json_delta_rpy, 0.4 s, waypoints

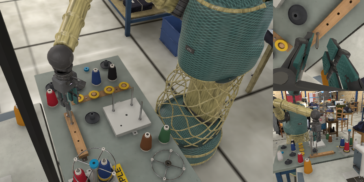R 883 -40 179, 0 0 -100, 96 26 0, 30. Base. Camera 1147 662 980, -47 -52 -71, -78 62 6

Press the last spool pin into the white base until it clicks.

{"arm": {"position": {"x": -1.6, "y": 1.2, "z": -14.0}, "rotation": {"roll": -0.1, "pitch": -0.2, "yaw": -0.1}}, "base": {"forward": 0.6, "left": 0.0, "turn_left": 0.0}}
